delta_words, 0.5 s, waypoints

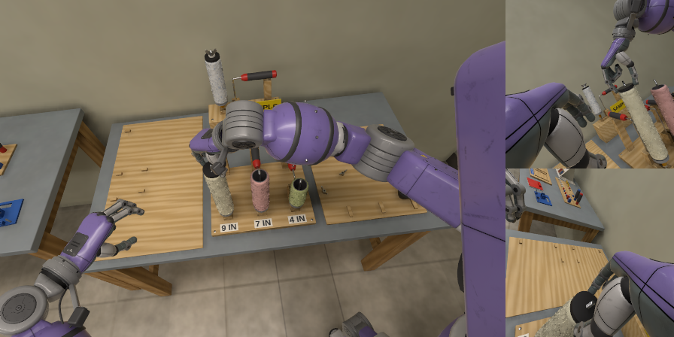R -134 538 359, -2 100 -1, -83 -1 56, 30, tips 14 15 125, 15 75 126, 7 45 63, -10 43 56. L -299 549 215, 31 81 50, -20 57 -79, 51, tips 15 -14 124, 24 -80 125, 6 -79 125, -10 -40 66. Base. Camera 861, -5 84 55, 100 6 0

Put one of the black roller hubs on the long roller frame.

R right 24 up 17 away 9 open 14t500489500i500513500m500499506r500499505 L up 1 tipaway 0t500500500r500500500 B500501500
